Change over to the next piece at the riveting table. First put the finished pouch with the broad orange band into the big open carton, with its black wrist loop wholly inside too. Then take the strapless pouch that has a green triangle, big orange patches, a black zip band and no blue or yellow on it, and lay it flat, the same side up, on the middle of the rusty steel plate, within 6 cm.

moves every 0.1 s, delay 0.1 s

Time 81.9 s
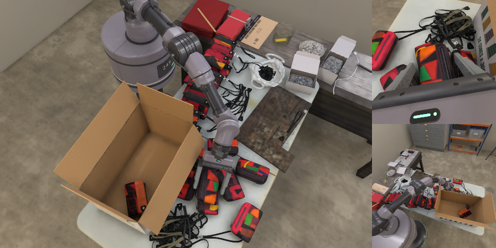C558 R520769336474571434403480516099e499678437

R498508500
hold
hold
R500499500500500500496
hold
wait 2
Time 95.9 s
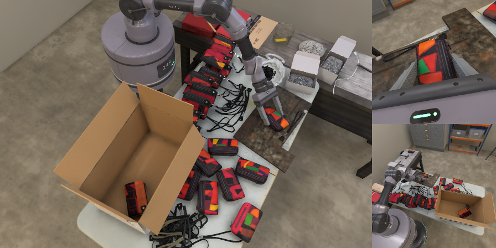C558 R602776422541567438420493440084e530666479

hold
hold
hold
hold
hold
R500498501
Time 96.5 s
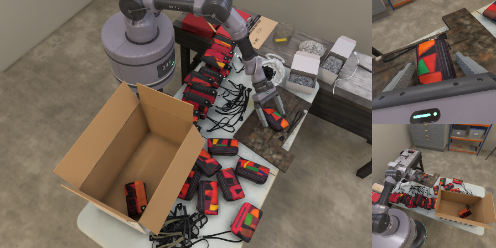C558 R602776422541567438420494440106e530666479

R498487503
R496474506
R491462513
R487456519
R485458522
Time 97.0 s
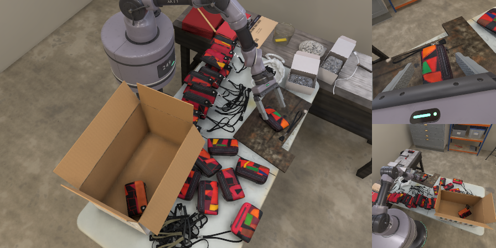C558 R599761427542567439421494439106e527650483

R486464520
R490475514
R494486508
R497494504
hold
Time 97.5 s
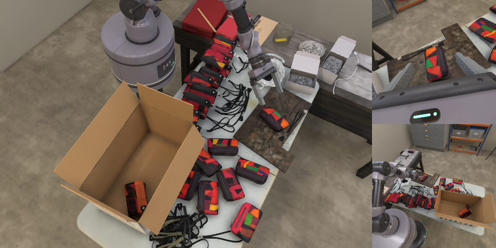C558 R594749434541567438421494440106e523638487

hold
hold
hold
hold
hold
